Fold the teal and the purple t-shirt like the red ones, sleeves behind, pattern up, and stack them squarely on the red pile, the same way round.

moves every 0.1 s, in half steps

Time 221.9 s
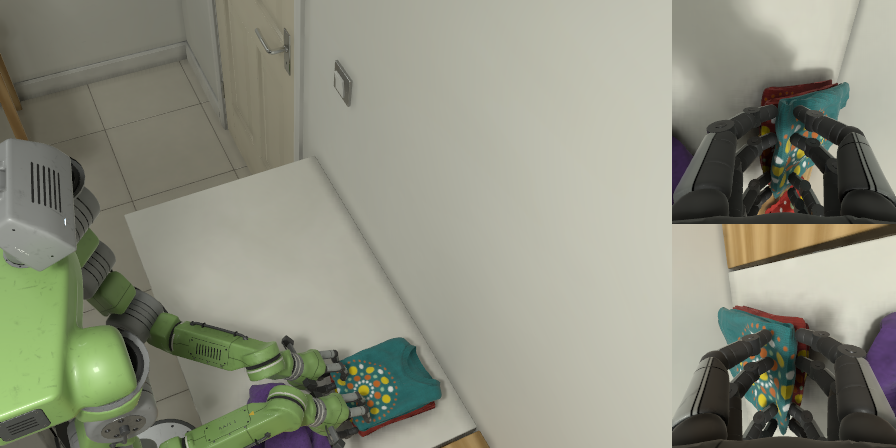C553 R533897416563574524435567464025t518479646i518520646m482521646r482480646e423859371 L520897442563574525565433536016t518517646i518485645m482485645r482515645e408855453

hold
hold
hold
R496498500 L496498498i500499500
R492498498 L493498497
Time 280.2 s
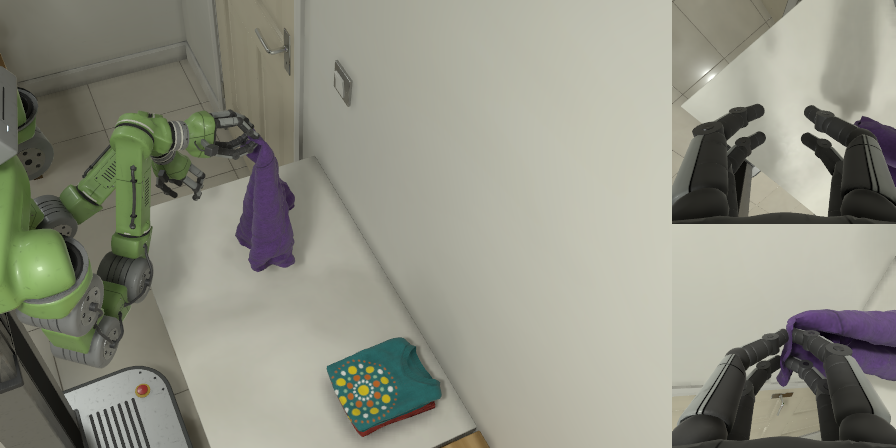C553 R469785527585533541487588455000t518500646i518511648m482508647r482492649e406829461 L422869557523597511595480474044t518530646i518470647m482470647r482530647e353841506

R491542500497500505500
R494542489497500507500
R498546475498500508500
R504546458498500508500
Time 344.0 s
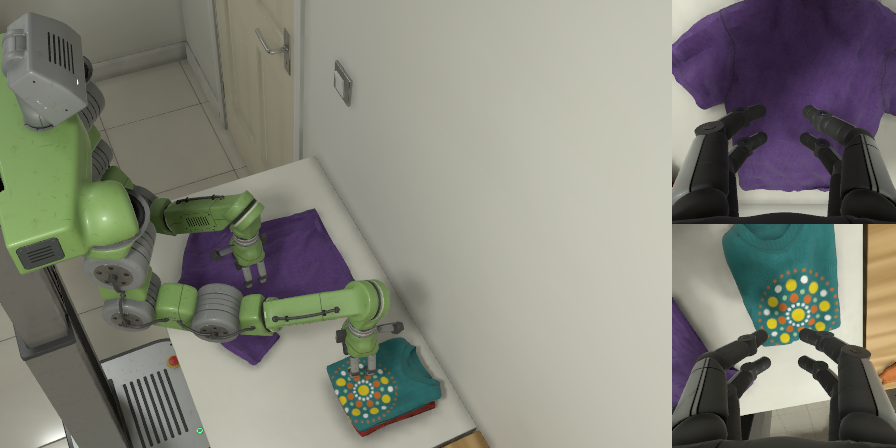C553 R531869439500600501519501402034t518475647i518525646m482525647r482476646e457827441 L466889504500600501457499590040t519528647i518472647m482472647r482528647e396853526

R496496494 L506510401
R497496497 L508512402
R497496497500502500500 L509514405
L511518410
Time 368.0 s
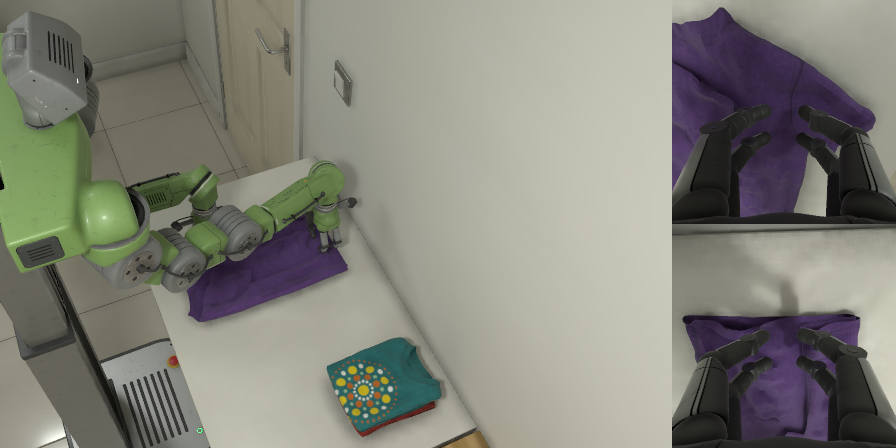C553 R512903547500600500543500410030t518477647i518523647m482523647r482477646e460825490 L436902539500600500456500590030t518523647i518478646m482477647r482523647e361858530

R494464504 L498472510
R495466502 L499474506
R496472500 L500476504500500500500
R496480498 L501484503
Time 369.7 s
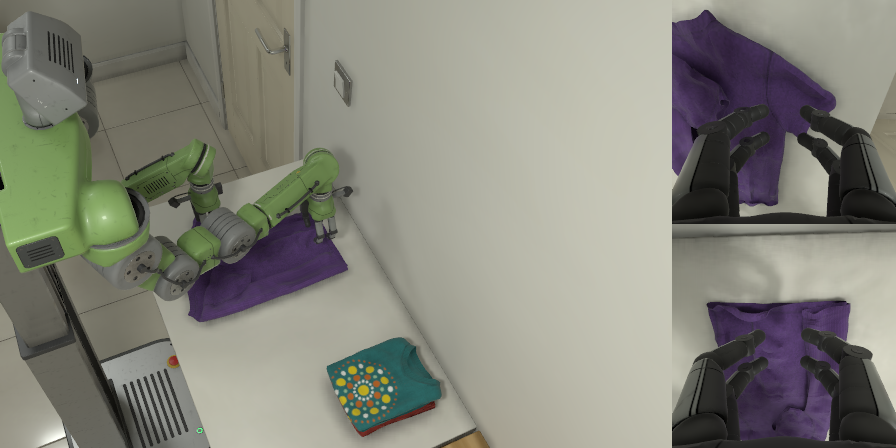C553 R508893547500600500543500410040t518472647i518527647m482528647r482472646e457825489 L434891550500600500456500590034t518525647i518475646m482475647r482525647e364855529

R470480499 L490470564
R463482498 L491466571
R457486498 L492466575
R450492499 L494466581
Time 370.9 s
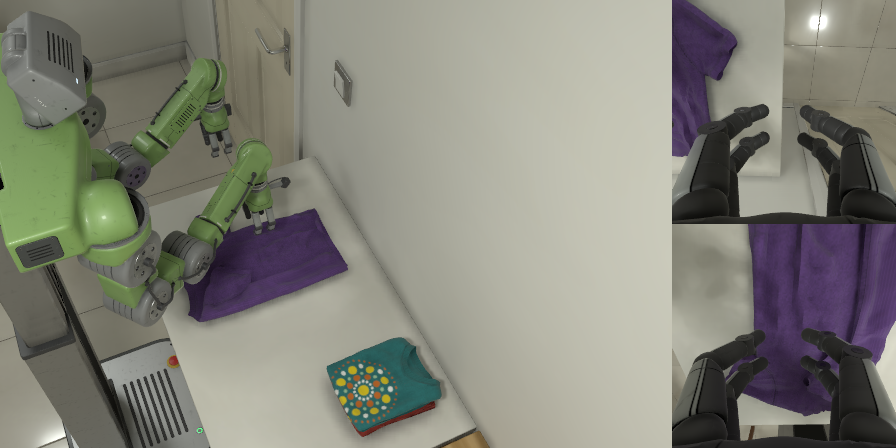C553 R466890550501600500543500410040t518472647i518527647m482528647r482472646e434835480 L437873604500600499456501590034t518525647i518475646m482475647r482525647e389839548

R410498514 L516480569
R412502519 L514482561
R410504522 L512484556
R410510527 L510486549
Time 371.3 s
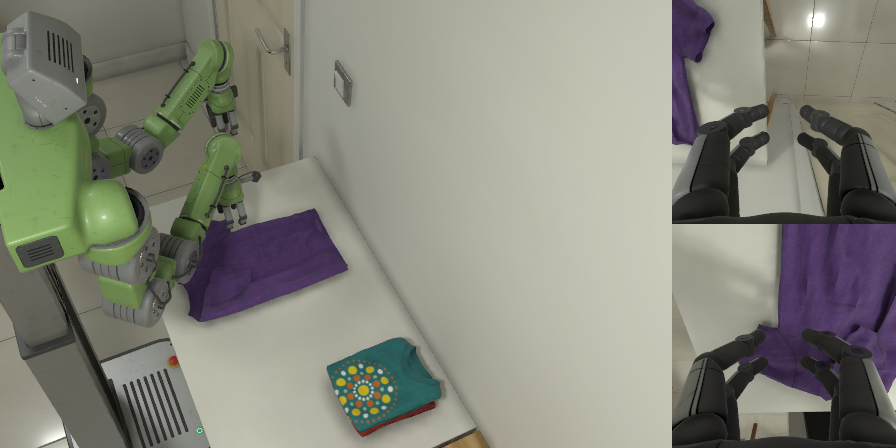C553 R447890555501600500543500410040t518472647i518527647m482528647r482472646e427836480 L440870617500600499456500590034t518525647i518475646m482475647r482525647e395835559

R412514532 L509488546
R421520534 L507490536
R433524531 L506492525
R451528521 L501494512
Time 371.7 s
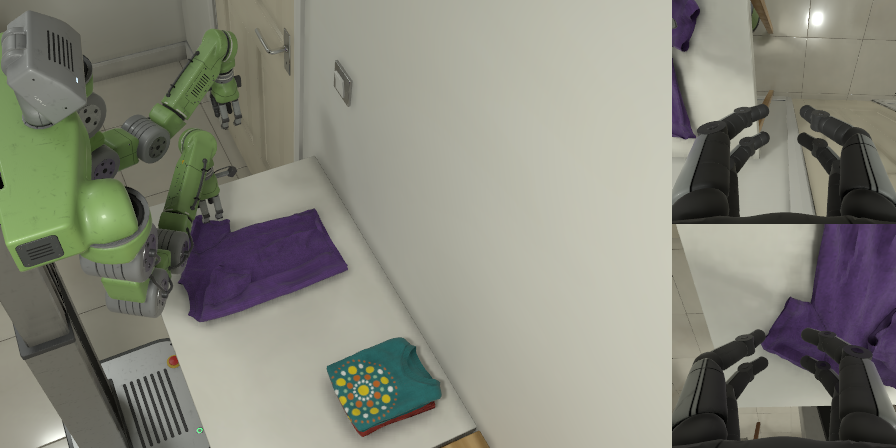C553 R431896562500600500543499410040t518472647i518527647m482528647r482472646e422837485 L441869625500600500456500590034t518525647i518475646m482475647r482525647e399833565

R466530515 Le495456496
R480532510 L499496497
R487532505
R491526500 Le494456493
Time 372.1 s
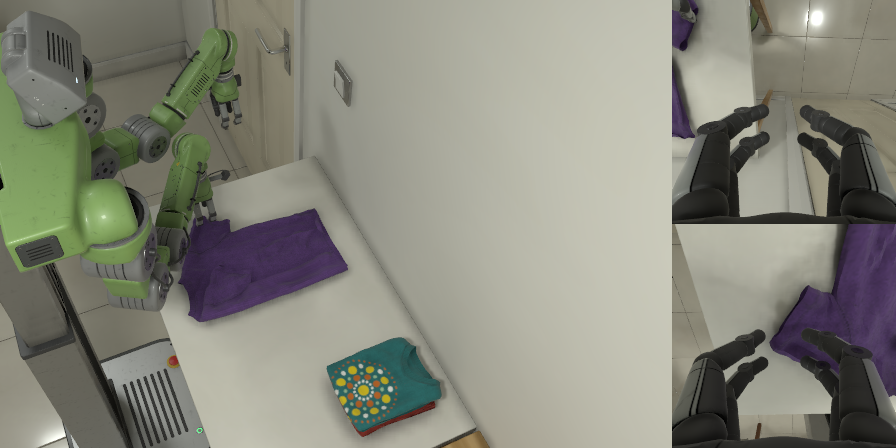C553 R427902564500600500543500410040t518472647i518527647m482528647r482472646e420838487 L441869625500600500456500590034t518525647i518475646m482475647r482525647e399833566

R496516500
R497508501
hold
hold
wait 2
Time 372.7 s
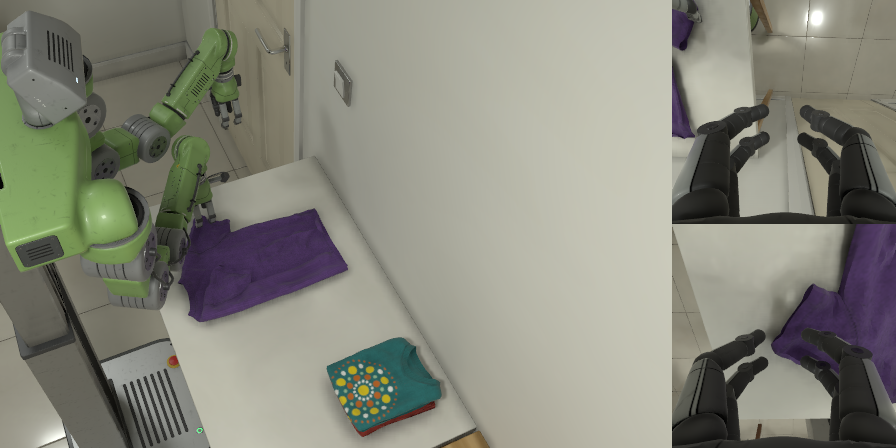C553 R427904565500600500543500410040t518472647i518527647m482528647r482472646e420839487 L441869625500600500456500590034t518525647i518475646m482475647r482525647e399833566

hold
R502498496 L500496496
hold
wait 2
R499504497
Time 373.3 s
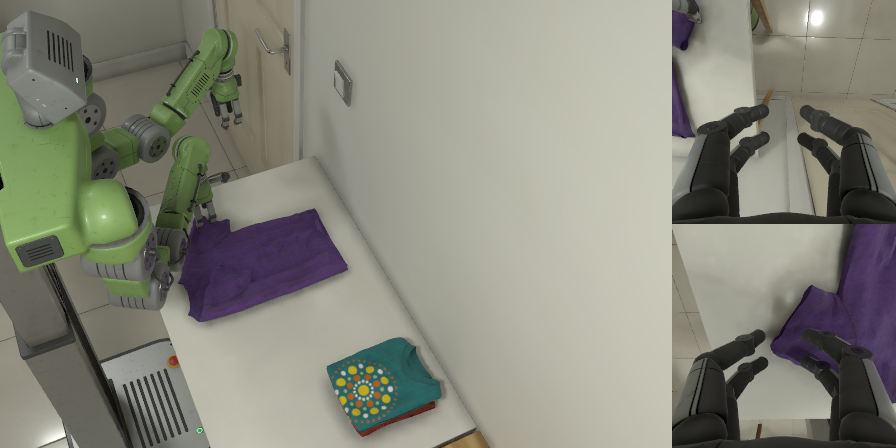C553 R427904564500600500543500410040t518472647i518527647m482528647r482472646e420839487 L441868625500600500456500590034t518525647i518475646m482475647r482525647e399833566

R501512498
R501518498
R501520498
R501520498
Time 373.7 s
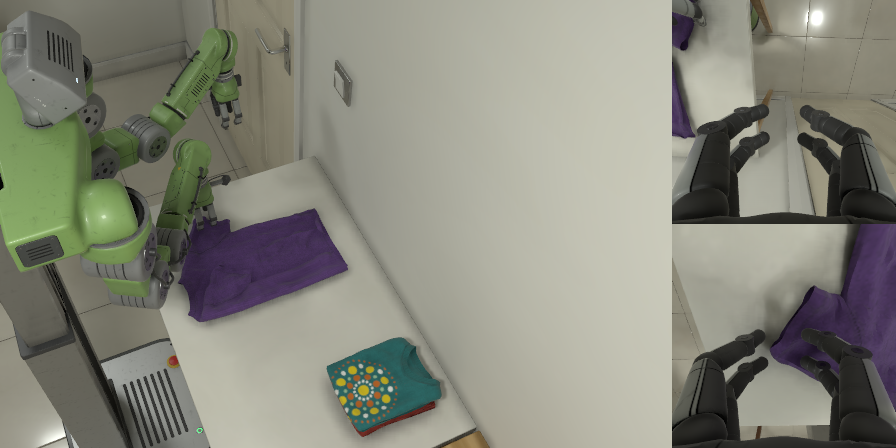C553 R427908564500600500543500410040t518472647i518527647m482528647r482472646e420839487 L441868625500600500456500590034t518525647i518475646m482475647r482525647e399833566

R501514498
R501508498
hold
Ri500501500
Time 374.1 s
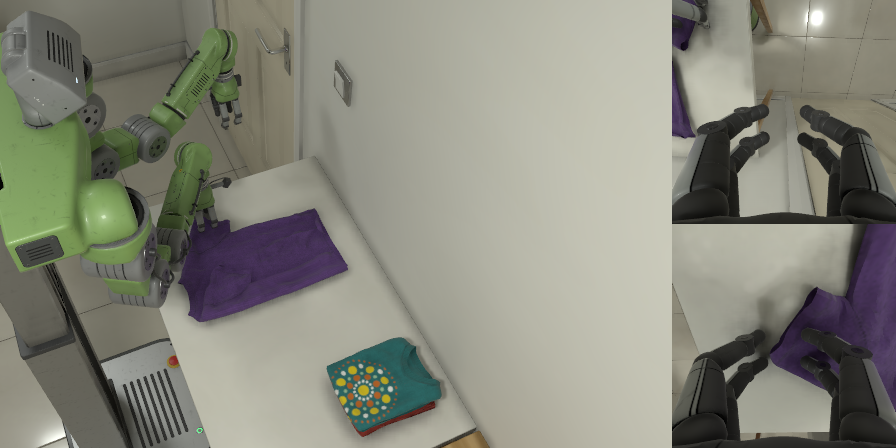C553 R428910565500600500543500410040t518472647i518527647m482527647r482472646e421840488 L441868625500600500456500590034t518525647i518475646m482475647r482525647e399833566

Rm500501500
Rt500503500i500497500m500497500r500503500
R500500496t500505500i500495500m500495500r500505500
R501500494t500505500i500495500m500495500
R502500492t500505500i500495500m500495500r500505500
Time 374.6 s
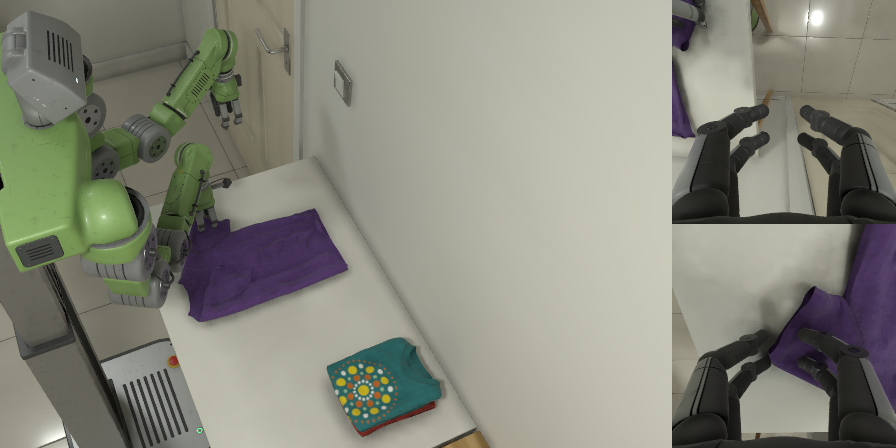C553 R428910564500600500543500410030t518477647i518523647m482523647r482476646e421840487 L441868625500600500456500590034t518525647i518475646m482475647r482525647e399833566

R502500492t500505500i500495500m500495500r500505500
R501500494t500505500i500495500m500495500r500505500
R501500494t500505500i500495500m500495500r500505500
R502500492t500505500i500495500m500495500r500505500
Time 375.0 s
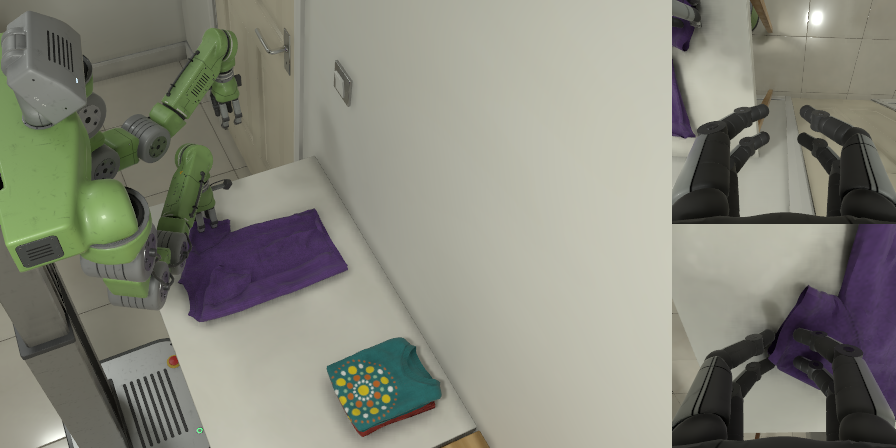C553 R428910563500600500543500410018t518483647i518518647m482518647r482482646e421840486 L441868625500600500456500590034t518525647i518475646m482475647r482525647e399833566

R502500492t500505500i500495500m500495500r500505500
R501500494t500505500i500495500m500495500r500505500
R503498495t500505500i500495500m500495500r500505500
R503498493t500505500i500495500m500495500r500505500
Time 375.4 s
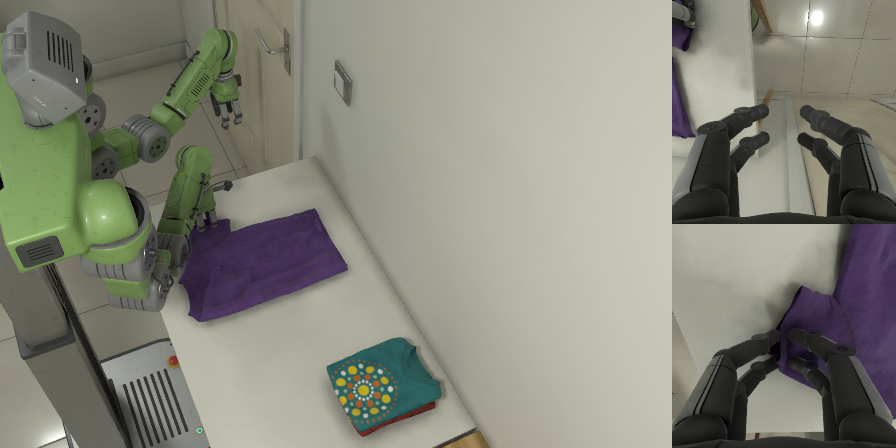C553 R429910562500600500543500410006t518490647i518512647m482512647r482488647e421841485 L441868625500600500456500590034t518525647i518475646m482475647r482525647e399833566

Rt500505500i500495500m500495500r500505500
R501500494t500505500i500495500m500495500r500505500
R502500492t500505500i500495500m500495500r500505500
Rt500506500i500494500m500495500r500506500
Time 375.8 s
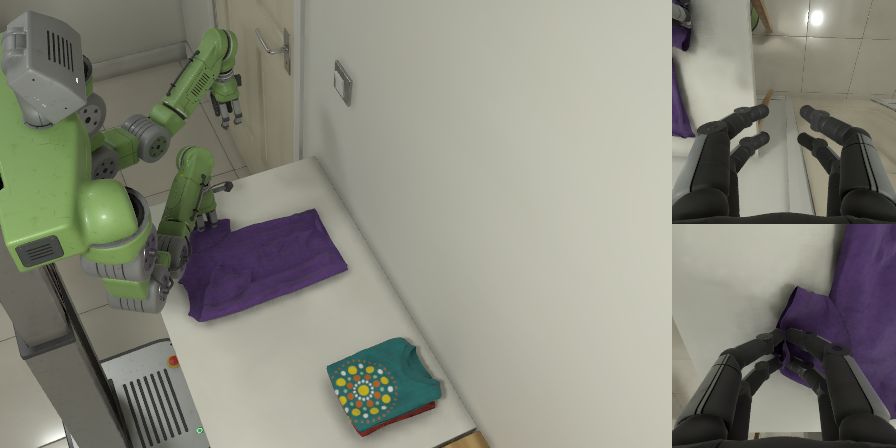C553 R429910561500600500544500410000t518493648i518509648m482508647r482491648e421841484 L441868625500600500456500590034t518525647i518475646m482475647r482525647e399833566

Rt500507499i500493499m500494499r500507499
Rt500503498i500497499m500493499r500508499
Rt500505498i500495498m500496499r500505498
Rt500517492i500479490m500480490r500520490
Rt500527484i500465478m500466478r500535477
Rt500534477i500455467m500457467r500544466
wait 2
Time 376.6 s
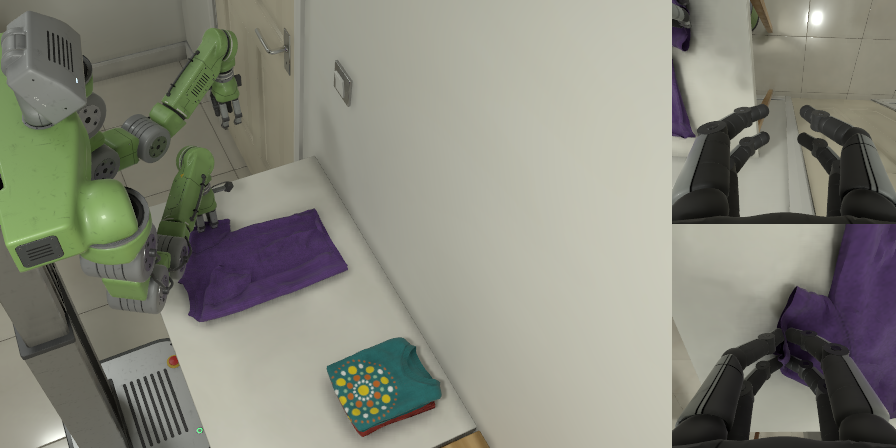C553 R429910561500600500544500410000t518495648i518509648m482508648r482492648e421841484 L441868625500600500456500590034t518525647i518475646m482475647r482525647e399833566

R499500497
R500498496503500499500
R501494494507500499500
R502488492512500499500e500508487 L502498496e501492498
R503484488515502496500e496518461 L503498493e501492498
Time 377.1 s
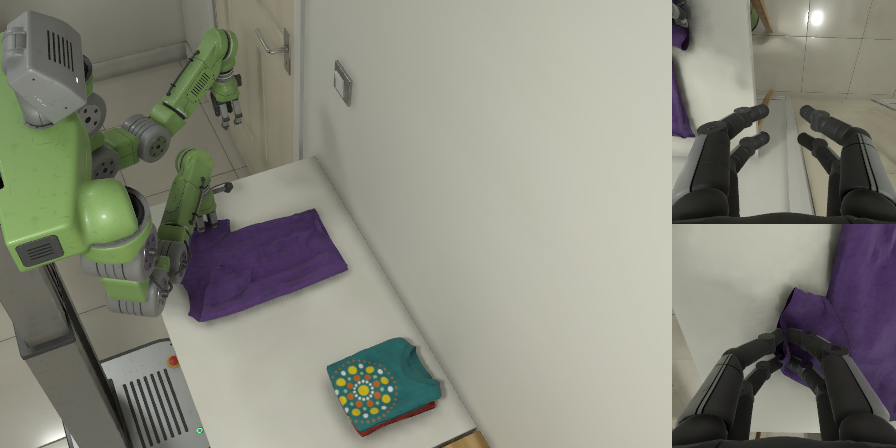C553 R429909560501600504544504410000t518495648i518509648m482508648r482492648e421843481 L441868625500600500456500590034t518525647i518475646m482475647r482525647e399832566

R504482486520502496500e496520452 L504500491e502496496
R503480484521502497500 L508502488
R506476483524502496500 L512500488
R505476480524502496500 L516504483
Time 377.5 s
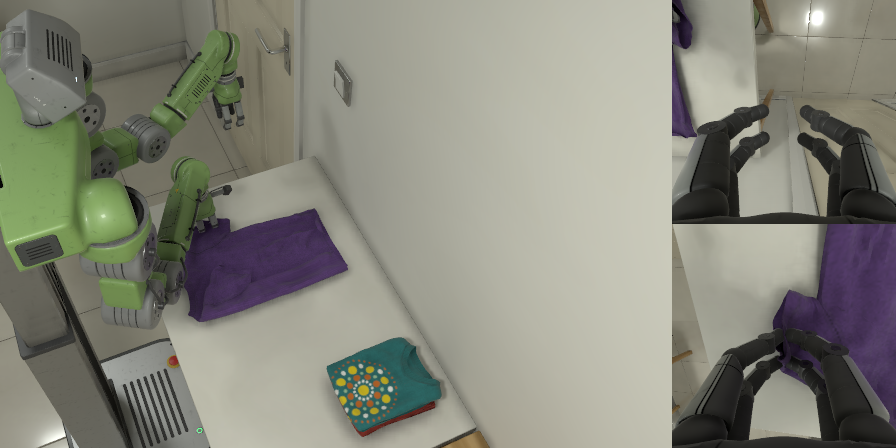C553 R431904558504598520543516411000t518495648i518509648m482508648r482492648e420847469 L443869623500600500456500590034t518525647i518475646m482475647r482525647e399832565

R506478478524502496500 L523504480
R508478477526502497500 L535508468
R509480476528504497500 L549512456
R509482476527504499500 L560516446
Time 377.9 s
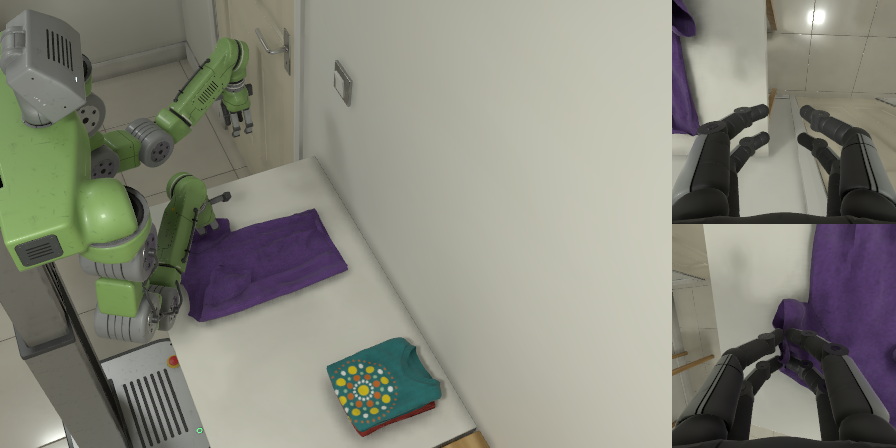C553 R432900554507592537541531415000t518494648i518509648m482508648r482492648e418850455 L451871617500600500456500590034t518525647i518475646m482475647r482525647e402833563

R508484477522504499500 L568518439
R505490485513504500500 L568520439
R502496490506502501500 L564522442
L559522444
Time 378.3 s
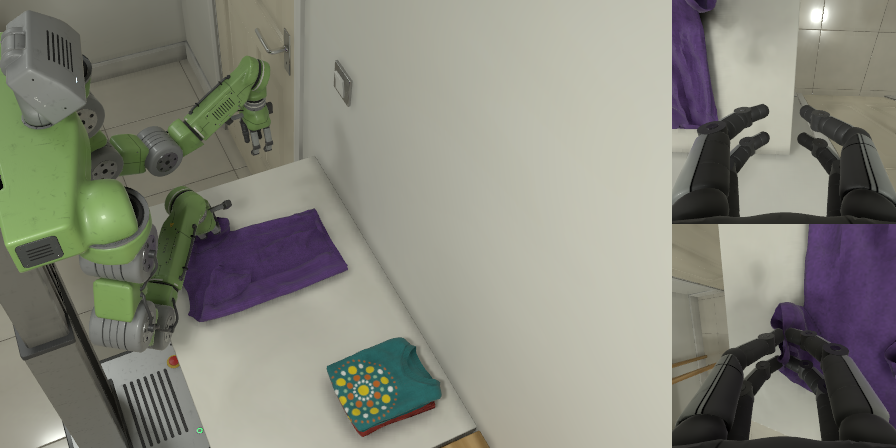C553 R434897551508588547539541418000t518494648i518509648m482508648r482492648e417852446 L465876605500600500456499590034t518525647i518475646m482475647r482525647e408837559

Ri500456467 L560524442
R499498497 L559526444
L559528444
L556530445
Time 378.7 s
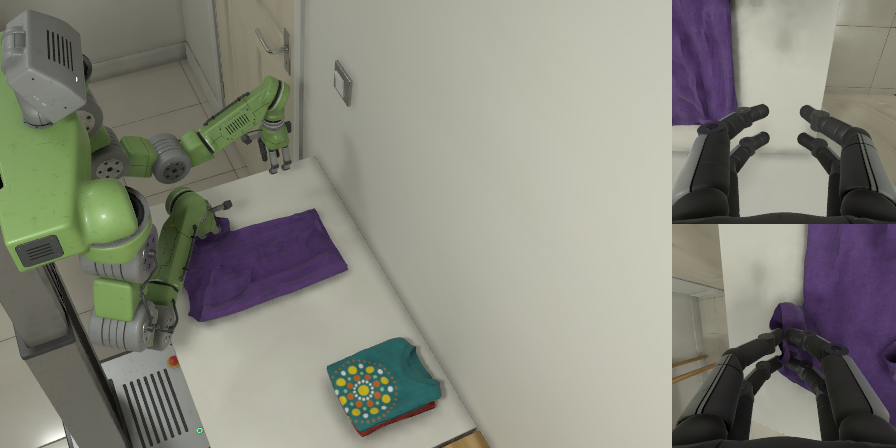C553 R434897551508588547539541418000t518494648i518509648m482508648r482492648e417852446 L478882593500600500456500590034t518525647i518475646m482475647r482525647e414839555

L554534446
L552536449
L550538453
L543542458
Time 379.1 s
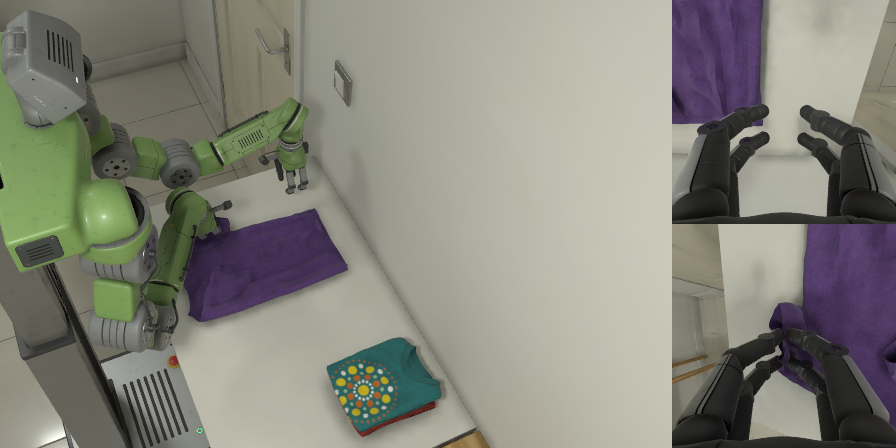C553 R434897551508588547539541418000t518494648i518509648m482508648r482492648e417852446 L489890583500600500456500590034t518525647i518475646m482475647r482525647e420839552

R499498497 L538546465
L531546470
L525542474
L520534481
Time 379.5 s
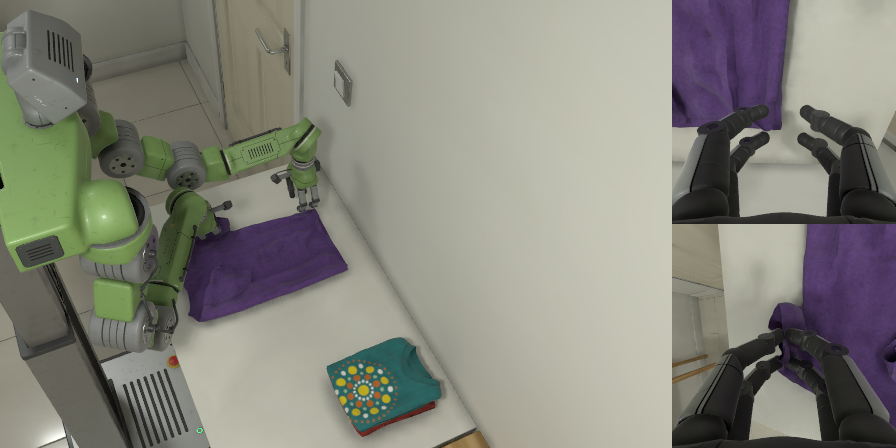C553 R434897551508588547539541418000t518494648i518509648m482508648r482492648e417852446 L497899576500600500456500590034t518525647i518475646m482475647r482525647e424839550

L515526487
L509516491
L503510495
L502504496
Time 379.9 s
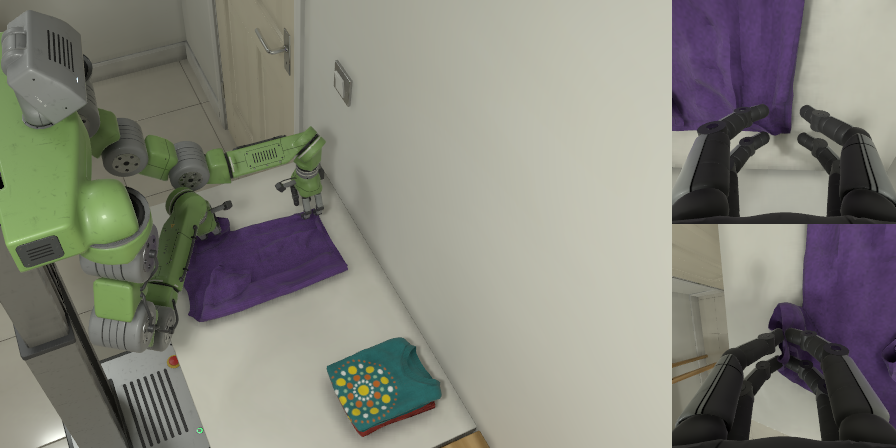C553 R434897551508588547539541418000t518494648i518509648m482508648r482492648e417852446 L499904574500600500456500590034t518525647i518475646m482475647r482525647e426838549

hold
hold
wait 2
R498500499
R497500501 L497498501
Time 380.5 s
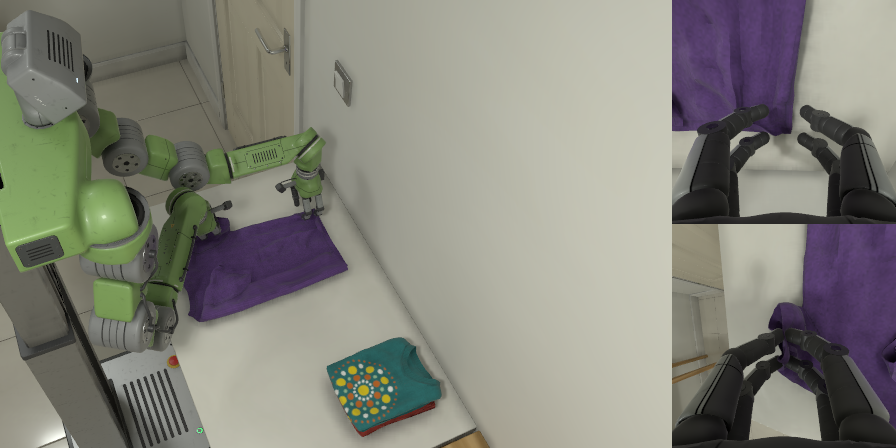C553 R434897551508588547539541418000t518494648i518509648m482508648r482492648e417852446 L500904574500600500456500590034t518525647i518475646m482475647r482525647e426838549

hold
hold
hold
L496506498
L496512498
